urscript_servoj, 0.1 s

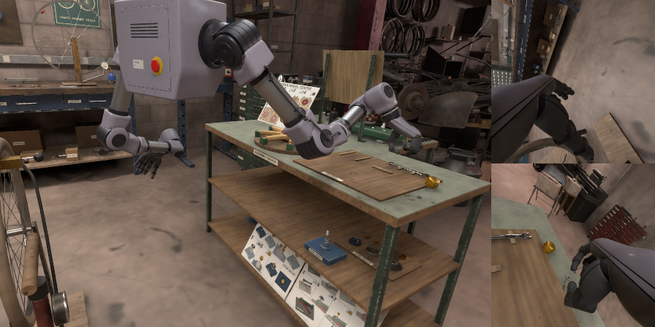R joints 26 30 84 -7 -96 63, 521 -574 927, 0 -1 -100, 26 -96 1, 10, tips 15 29 108, 22 64 110, 5 43 74, -11 40 66, -27 38 59. L joints -20 12 95 -24 -95 69, 188 445 667, -52 1 -85, -22 -97 12, 96, tips 15 12 123, 26 -105 124, 5 -106 125, -16 -106 122, -40 -102 103. Torso joints 433. Base. Camera -615 -776 1232, 74 58 -33, 63 -78 4
servoj([0.4549, 0.5218, 1.4714, -0.1251, -1.6768, 1.0963]) # right
rq_move(229) # right
set_thumb([0.015, 0.029, 0.108]) # right
set_index([0.022, 0.064, 0.110]) # right
set_middle([0.005, 0.043, 0.074]) # right
set_ring([-0.011, 0.040, 0.066]) # right
set_little([-0.027, 0.038, 0.059]) # right
servoj([-0.3469, 0.2107, 1.6543, -0.4217, -1.6591, 1.2097]) # left
rq_move(0) # left
set_thumb([0.015, 0.012, 0.123]) # left
set_index([0.026, -0.105, 0.124]) # left
set_middle([0.005, -0.106, 0.125]) # left
set_ring([-0.016, -0.106, 0.122]) # left
set_little([-0.040, -0.102, 0.103]) # left
set_torso([0.433])
set_base([0.000, 0.000, 0.0000])

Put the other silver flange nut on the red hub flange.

servoj([0.3790, 0.6384, 1.5027, 0.0463, -1.5577, 1.0007]) # right
set_little([-0.027, 0.037, 0.059]) # right
servoj([-0.3462, 0.2104, 1.6533, -0.4236, -1.6591, 1.2092]) # left
